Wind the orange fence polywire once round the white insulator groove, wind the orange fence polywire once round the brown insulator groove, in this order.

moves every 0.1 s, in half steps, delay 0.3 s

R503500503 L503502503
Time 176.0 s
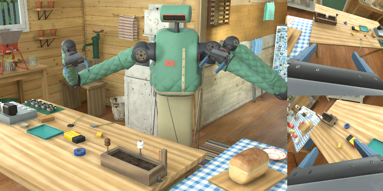C516 R404617745537562431407526474110e372661881 L587608735433560457439489579110e719655787

hold
R506502498
R511504494498498501500
R517506488e498496488
R524508484498496501500e497496484
R531510480499496503500e497496478
R536512476499496503500e496496474
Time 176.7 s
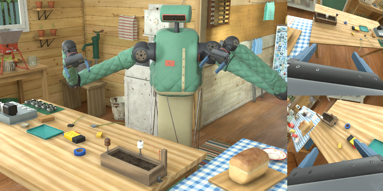C516 R406618743537562431407526473110e372661880 L587609735433560457439489579110e719655787

R541514472496494501500e496496476
R547518468496492501500e497496472
R552520466497492503500e497496465
R559522467495492504500e497496465
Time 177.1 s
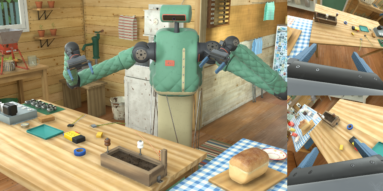C516 R412620739539562431408525470110e372660877 L587609735433560457439489579110e719655787

R564524465494490502500e497494465
R569526465494490502500e497492465
R569526467495490504500e498492461
R574528468495490504500e499492458
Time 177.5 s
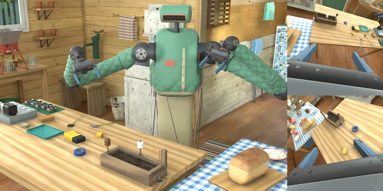C516 R423625731542560432409522464110e371659871 L587609735433560457439489579110e719655787

R576528469495488504500e499490456
R578530475493488504500e500490460
R577532478493488504500e499490463
R576534482493488504500e500490462
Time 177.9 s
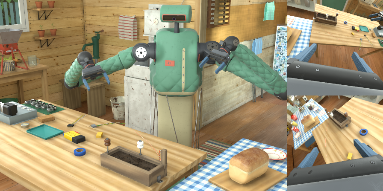C516 R440631722546559434413518455110e370656861 L587609735433560457439489579110e719655787

R575536484493488504500e502492461
R572534489495488504500e501490464
R573536493495486504500e501486464
R568536497495488504500e500486468
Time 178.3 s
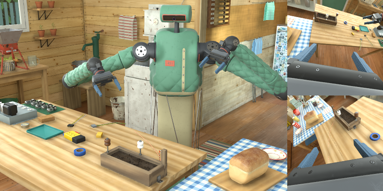C516 R456639718550558436416513447110e369652854 L587609735433560457439489579110e719655787

R565538500496488506500e499486471
R558536504496488506500e500484473
R552536506495490504500e499484477
R549534509497490503500e498486480
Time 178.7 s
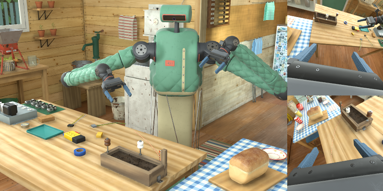C516 R469646716553558438420509440110e369649849 L587609735433560457439489579110e719655787

R545534511497490503500e498486482
R539530511497492503500e499486484
R536530514496492501500e501486485
R531526513498492501500e500488487
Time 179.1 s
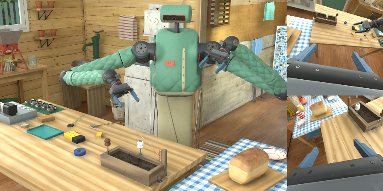C516 R481655717556558441426504433110e368643843 L587609735433560457439489579110e719655786

R525524513499494503500e499490490
R523522514499494503500e499490490
R521520512498494501500e499492492
R516514510498496501500e500494494
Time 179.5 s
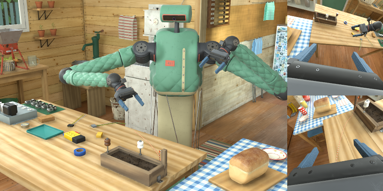C516 R487661720559557443429502429110e368640841 L587609735433560457439489579110e719655787

R511512509e501496496
R509508508501498502500e501498496
Re501500496
R505502503
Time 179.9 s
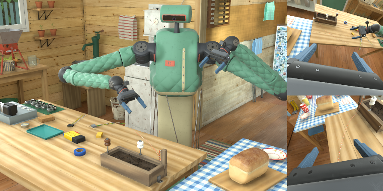C516 R490664721560557444431500427110e367638840 L587609735433560457439489579110e719655786

hold
hold
hold
hold
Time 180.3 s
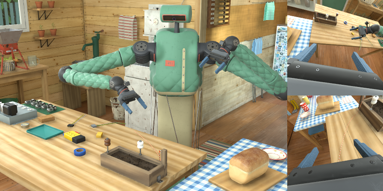C516 R491665722560558445432500427110e367638839 L587609735433560457439489579110e719655786

hold
R506500504
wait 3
L503500501
L499502496501498502500
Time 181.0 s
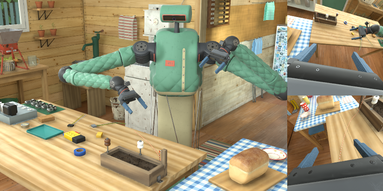C516 R491665722560558445432500427110e367638839 L587609735433560457439489579110e719655786

L493506485503496503500e478506476
L485510473503496503500e471502467
L476512464506494504500e466502458
L468516452508490506500e461502451
L459522444508488506500e456500447
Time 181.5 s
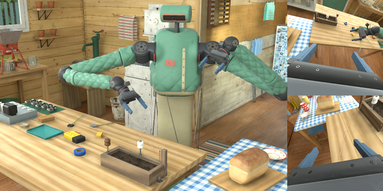C516 R491664722560558445432500427110e367638839 L585609731433560457438486577110e717655784

L450528436508486506500e448498441
L440534431508486506500e442496437
L430540426508484504500e436490430
L425546423507482502500e433482429
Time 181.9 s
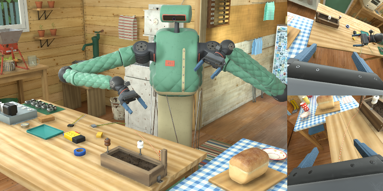C516 R491665722560558445432500427110e367638839 L576614719434560455432479571110e710655776

L419552423507482502500e427480429
L417558424504482501500e423478430
L413564425501482497500e421472429
L415566431501482496500e421466431
